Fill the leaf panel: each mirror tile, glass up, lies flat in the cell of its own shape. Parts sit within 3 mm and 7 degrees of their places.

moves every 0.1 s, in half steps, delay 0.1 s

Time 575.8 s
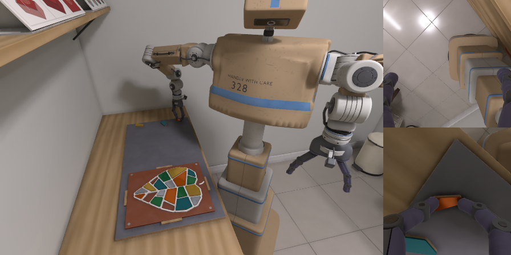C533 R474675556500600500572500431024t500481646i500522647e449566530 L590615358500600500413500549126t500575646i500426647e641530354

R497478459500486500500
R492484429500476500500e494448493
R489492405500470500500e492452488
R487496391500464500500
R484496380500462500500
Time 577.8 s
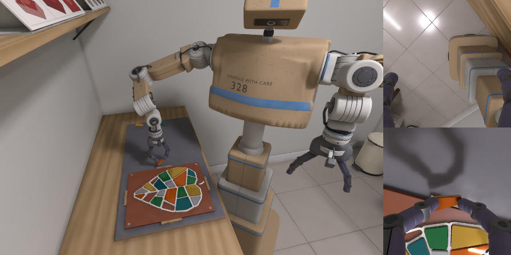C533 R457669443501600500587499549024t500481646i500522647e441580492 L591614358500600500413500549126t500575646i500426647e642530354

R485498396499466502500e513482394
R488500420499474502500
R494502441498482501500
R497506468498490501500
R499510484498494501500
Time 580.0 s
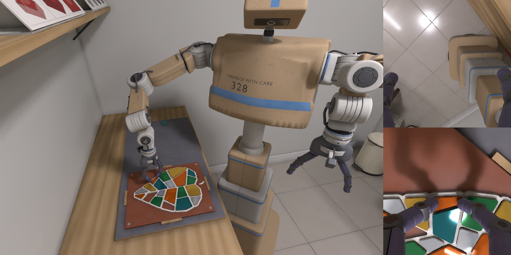C533 R453674419500600500572500570024t500480646i500521647e445579466 L591615358500600500413500549126t500575646i500426647e642530354

Rt500496500
hold
R501496502
R501492502t500498500
R501490502t500499500
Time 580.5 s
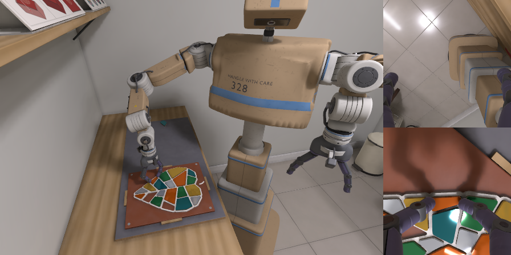C533 R453674419500600500572500570030t500476646i500523647e445579466 L591615358500600500413500549126t500575646i500426647e642530354

Rt500501500
Rt500501500
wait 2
R502492501t500488500i500512500
R501486504500502500500t500487500i500513500
R493482521500504500500
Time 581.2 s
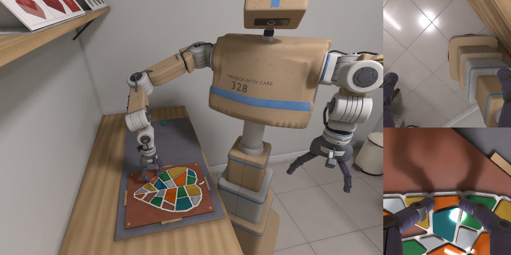C533 R453673419500600500572500570034t500474646i500525647e444579466 L591615358500600500413500549126t500575646i500426647e642530354

R486484544500506500500
R475490572500510500500
R469494594500512500500
R463498611500514500500
R459500618500516500500
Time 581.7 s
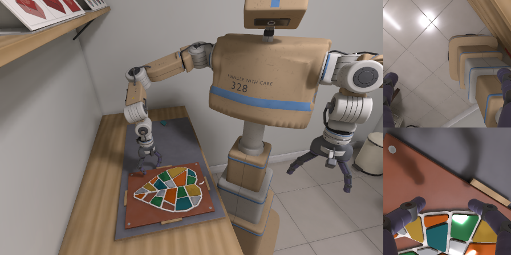C533 R448670433500600500576500565055t500463646i500536647e440576480 L591615358500600500413500549126t500575646i500426647e642530354

R458504622500518500500
R458506620500518500500
R456504623502518499500
R458502620502516499500
R458500622500518500500
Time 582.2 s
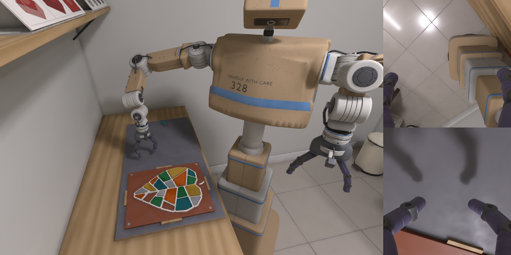C533 R438672461500600500585500553056t500463646i500536647e440569507 L591614358500600500413500549126t500575646i500426647e642530354

R460498622500518500500
R458496620500516500500
R458496622500516500500
R459496618498518501500
R460496620499518502500
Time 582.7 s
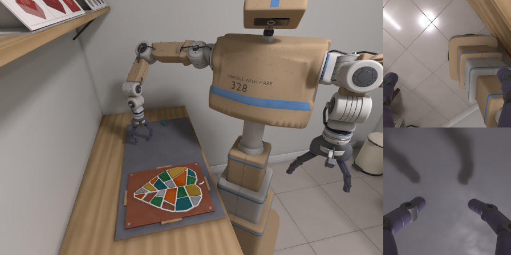C533 R427672493501600500592499540056t500463646i500536647e445558524 L591614358500600500413500549126t500575646i500426647e642530354

R459496618501516502500
R459496618501516502500
R462496613500516500500
R465496604500516500500
R473498581501512502500
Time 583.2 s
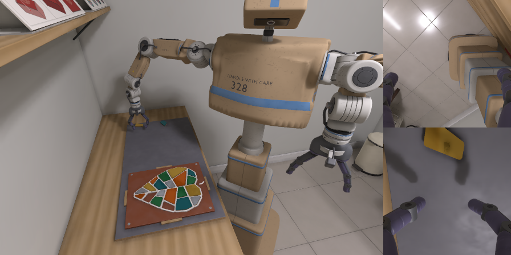C533 R414672528500600500597500523056t500463646i500536647e447555529 L591615358500600500413500549126t500575646i500426647e642530354

R481500557501508502500
R489502534
R497502518
R502500508
hold
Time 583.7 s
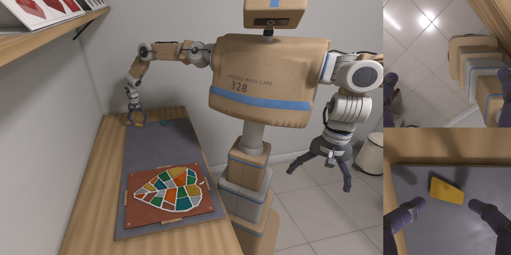C533 R409673542500600500599500517056t500463646i500536647e447559527 L591615358500600500413500549126t500575646i500426647e642530354

hold
R502496499500502500500
hold
hold
R502508499t500505500i500495500
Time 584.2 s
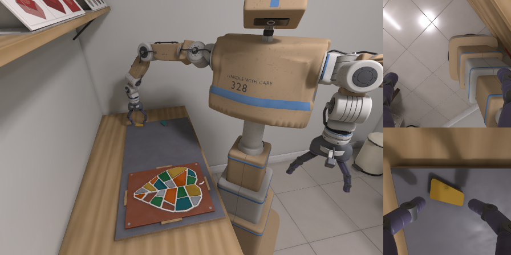C533 R409673542500600500599500516056t500463646i500536647e447559527 L591615358500600500413500549126t500575646i500426647e642530354

R502518499
R502516501t500505500i500495500
R502508501501502502500t500505500i500495500
Rt500505500i500495500
Rt500505500i500495500
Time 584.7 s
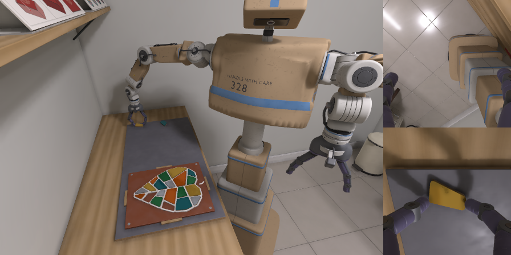C533 R409676542500600500599500516046t500468646i500531647e446562526 L590615358500600500413500549126t500575646i500426647e642530354

Rt500501500i500497500
Rt500506499i500490498
Rt500507498i500488497
Rt500508498i500487497
Rt500508498i500487497
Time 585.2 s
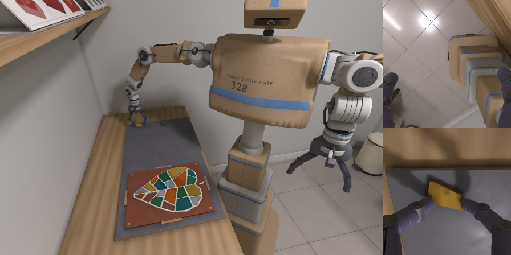C533 R409676542500600500599500515033t500475645i500525646e446562526 L591615358500600500413500549126t500575646i500426647e642530354

Ri500486496
Rt500509497i500485495
R502488499t500510497i500484495
R503478497
R510476483
R520480461
R532484430500502500500
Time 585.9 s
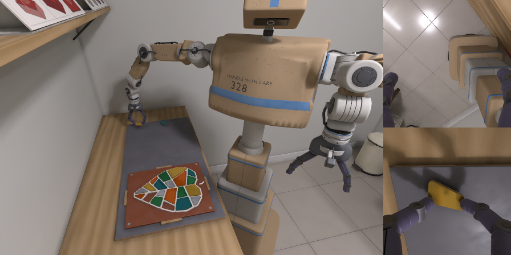C533 R409674541499600500599501515033t500475646i500525646e447559527 L590614358500600500413500549126t500575646i500426647e642530354

R542488409499504498500
R546494391499504498500
R548496386500504500500
R551498381500504500500
R551496381500504500500
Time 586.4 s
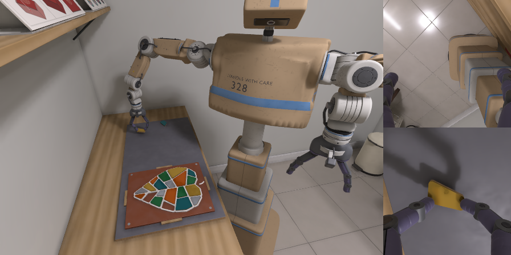C533 R419672516500600500599500512033t500475646i500525646e447554529 L591615358500600500413500549126t500575646i500426647e642530354

R552498383499504498500
R553498381499504498500
R553498381500506500500
R550496384
R552494383499504498500
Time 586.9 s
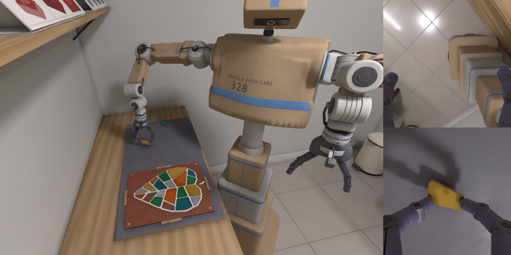C533 R432672484500600500600500508033t500475646i500525646e443562520 L590615358500600500413500549126t500575646i500426647e642530354

R552492383499504498500e482546416
R550488384500504500500e485540404
R551484379500504500500e490536395
R553486381500506500500
R550490386
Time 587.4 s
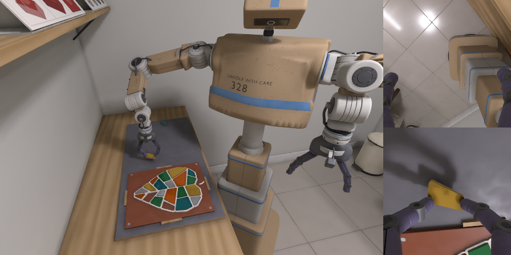C533 R445670452500600500600500505033t500475646i500525646e439573498 L590615358500600500413500549126t500575646i500426647e642530354

R552494383500504500500e515520379
R554498383500504500500e523502371
R552496383499504502500e534496374
R549496382498504501500e548500378
R552498383500504500500e561496378
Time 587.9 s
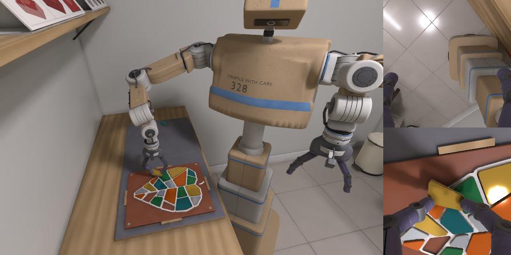C533 R457669421500600500600500501033t500475646i500525646e443577467 L591615358500600500413500549126t500575646i500426647e642530354

R551498388500504500500e571492384
R547496389498504501500
R542496400498504501500
R536500421
R524504447498502501500
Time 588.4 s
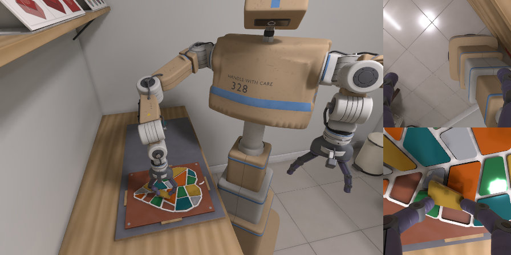C533 R469669391501600501600499497033t500475646i500525646e462576438 L591615358500600500413500549126t500575646i500426647e642530354

R514508469
R507510488
R501506498
hold
R499498504499500502500
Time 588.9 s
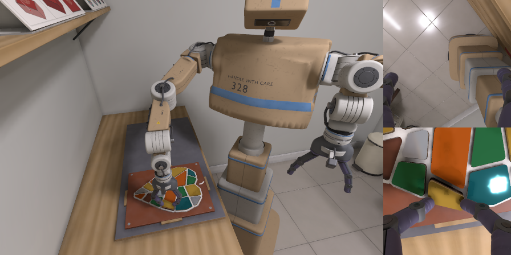C533 R473672382500600500600500496033t500475646i500525646e474577430 L591615358500600500413500549126t500575646i500426647e642530354

hold
R502496506
hold
hold
hold
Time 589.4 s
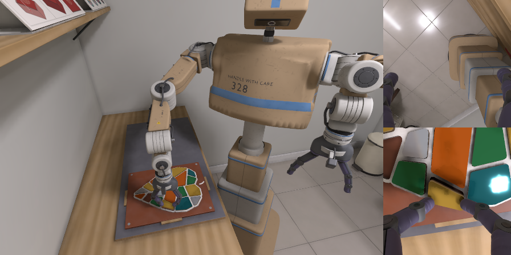C533 R473672382499600500600501496033t500475646i500525646e474577430 L591615358500600500413500549126t500575646i500426647e642530354

hold
R500498506
R498498509
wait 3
R502498506
R504500505
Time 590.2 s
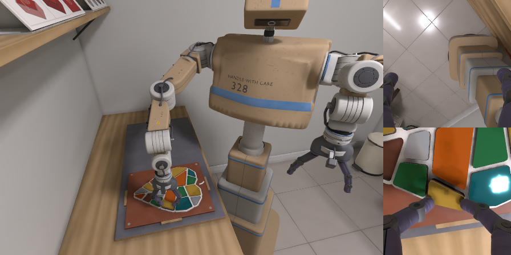C533 R473672382499600500600501496033t500475646i500525646e473577430 L591615358500600500413500549126t500575646i500426647e642530354

R502502506
R502504506
R502506506
R501506504
R501504504
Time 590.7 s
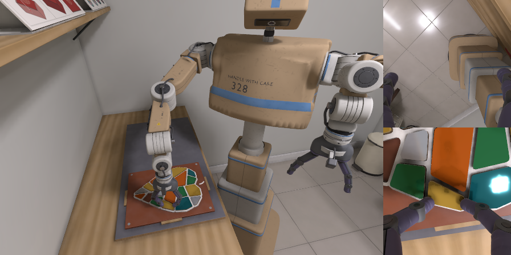C533 R473673382499600500600501496033t500475646i500525646e474578430 L591615358500600500413500549126t500575646i500426647e642530354

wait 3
Rt500507498i500488497
Rt500501500i500497499
Rt500496500i500503500
Rt500495500i500505500
Rt500495501i500506501
Rt500496501
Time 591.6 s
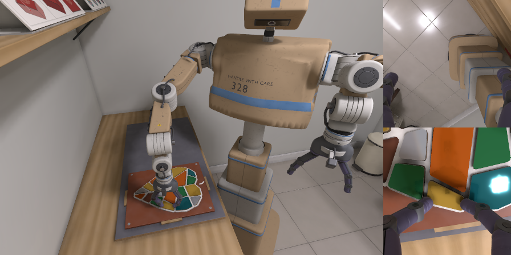C533 R473674382499600500600501496037t500472646i500526646e475579430 L591615358500600500413500549126t500575646i500426647e642530354

hold
Ri500503501
R500496506t500498500
R500494506i500504501
R500488506
R500482506499502498500
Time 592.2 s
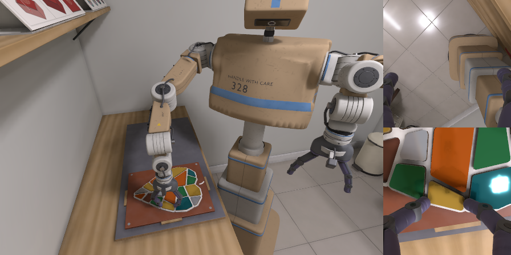C533 R473674383499600500600501496044t500469646i500530647e474578430 L591615358500600500413500549126t500575646i500426647e642530354

R498480523499508498500t500501500i500500499
R496484545502518499500i500498499
R490488574500530500500
R486492598500540500500e420504575
R483494613500546500500e421498587
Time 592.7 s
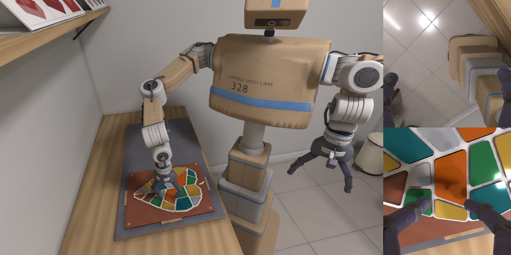C533 R472670393499600500598501479044t500470646i500530646e463578438 L591615358500600500413500549126t500575646i500426647e642530354

R483498623501550498500e432510597
R483498630501552498500e439514607
R483498628502552499500e449508606
R483498628502554499500e460500605
R484498625501554498500e467494609
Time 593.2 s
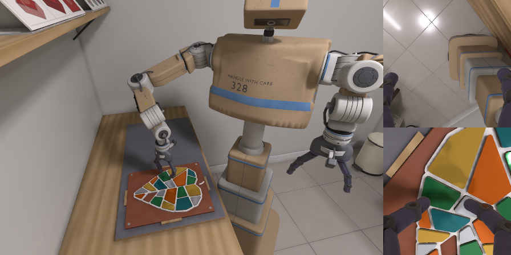C533 R467670422499600500581500442044t500470646i500530646e445580465 L591615358500600500413500549126t500575646i500426647e642530354

R482498626499554498500e476486611
R482500626500552500500
R484500625502552499500
R485502623501552498500
R483506623500552500500
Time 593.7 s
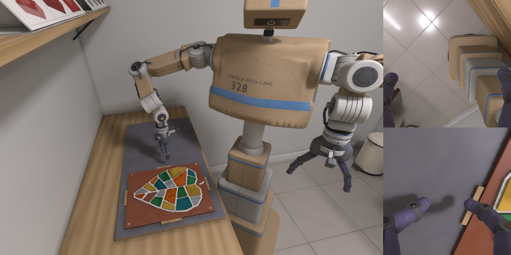C533 R463670455500600500544500410043t500470646i500530646e439575496 L591615358500600500413500549126t500575646i500426647e642530354

R484508625500552500500
R484504625500552500500
R483500623500552500500
R482498626500552500500
R483496621500552500500
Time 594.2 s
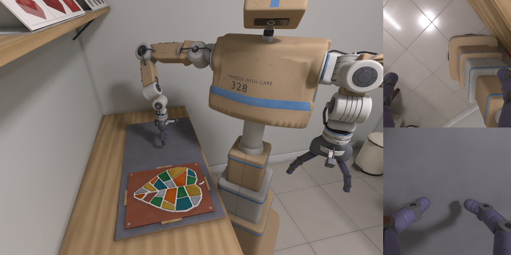C533 R458672491500600500493500400043t500470646i500530646e444561523 L591614358500600500413500549126t500575646i500426647e642530354

R483496623498552501500e533446549
R483498623498552501500e530456539
R483498623498552501500e522462525
R483496623500552500500e515474515
R485496615500550500500e512486513
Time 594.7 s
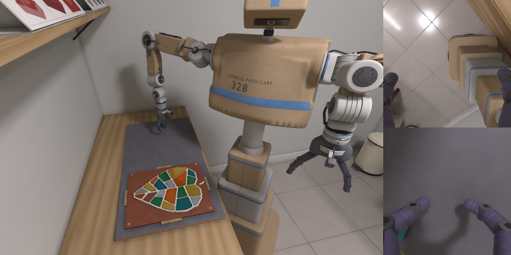C533 R453672524500600500447500415043t500470646i500530646e452547534 L591614358500600500413500549126t500575646i500426647e642530354

R487498606500546500500
R489498586500536500500
R493500562500526500500
R498502536501516502500e494514495
R499502517501508502500e491512490
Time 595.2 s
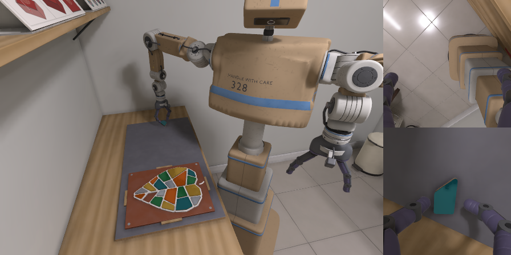C533 R450672546501600500423500436043t500470646i500530646e454546536 L591614358500600500413500549126t500575646i500426647e642530354

R500500508
hold
hold
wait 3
R503498497
R505498494
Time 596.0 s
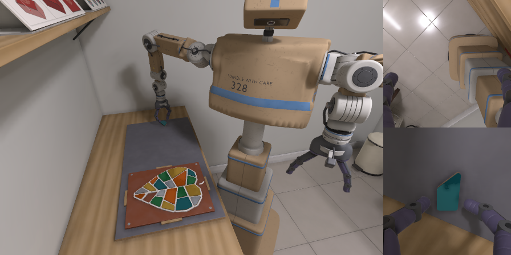C533 R450673548500600500421500439043t500470646i500530646e453548535 L591614358500600500413500549126t500575646i500426647e642530354

hold
hold
hold
R502508501t500505500i500495500
R502516501
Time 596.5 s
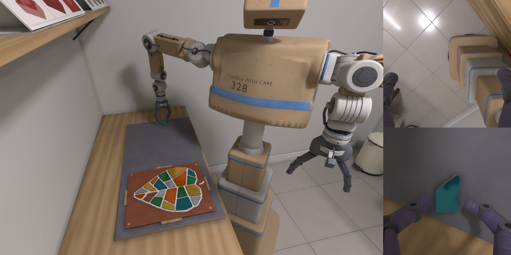C533 R450673548500600500421500439043t500470646i500530646e452548535 L591615358500600500413500549126t500575646i500426647e642530354

R502516501t500505500e488522487
R502508501t500505500i500496500e487518485
R502502501t500505500i500496500e493508491
Rt500505500i500496500
Rt500505500i500496500
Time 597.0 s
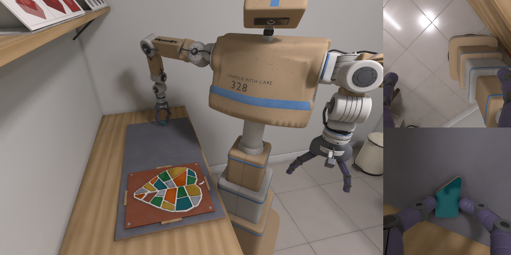C533 R450677548500600500421500439028t500478646i500523646e450552532 L590615358500600500413500549126t500575646i500426647e641530354

Rt500505500i500496500
Rt500505500i500496500
Rt500506500i500495500
Rt500506500i500495500
Rt500506500i500495500
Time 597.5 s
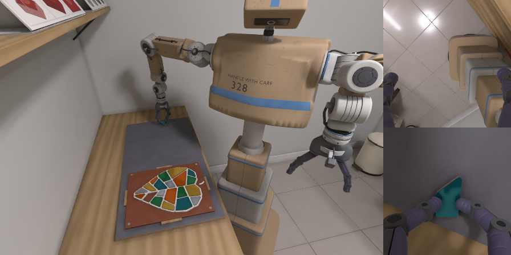C533 R450676548500600500421500439017t500486646i500519647e450552532 L591615358500600500413500549126t500575646i500426647e642530354

Rt500502499i500497499
Rt500506497i500491497
R502500499t500510495i500484494
R502490499t500512495i500482493
R501480498
R503476480500492500500e501474498
R505478459500484500500e501472496
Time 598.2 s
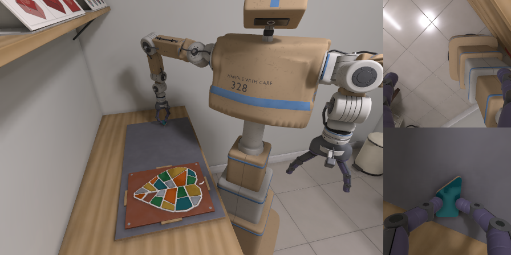C533 R450674547500600500421500439016t500486646i500519647e451550533 L590614358500600500413500549126t500575646i500426647e641530354

R505486430500474500500e501480498
R505492407500464500500
R504494393500458500500
R504496382500456500500
R504496376500454500500
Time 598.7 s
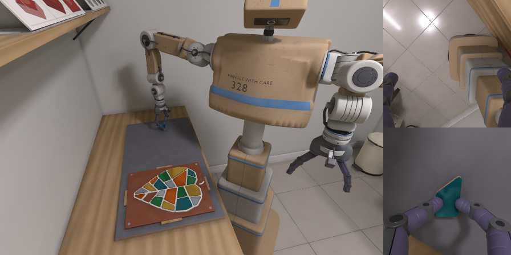C533 R450672528500600500439500421016t500486646i500519647e451545532 L591615358500600500413500549126t500575646i500426647e641530354

R506498376499452498500
R506498377499452498500
R504498376500452500500
R505496380500454500500
R504496378500454500500
